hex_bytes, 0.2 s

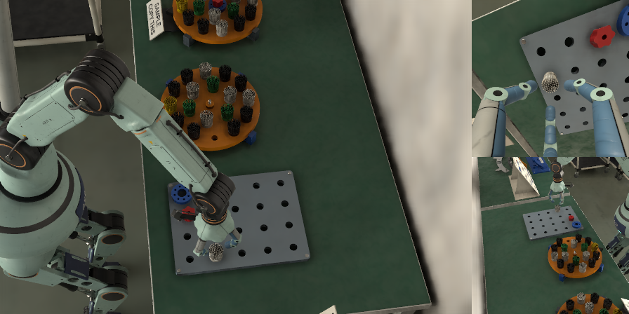R -14 1550 722, 1 100 0, 64 0 77, 50, tips 0 -33 146, 29 16 147, -28 17 146. Base. Camera 1649, 2 85 53, 100 -3 0

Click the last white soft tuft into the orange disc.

7FC7F781B800800800A5B800800800800800800800800800800800800
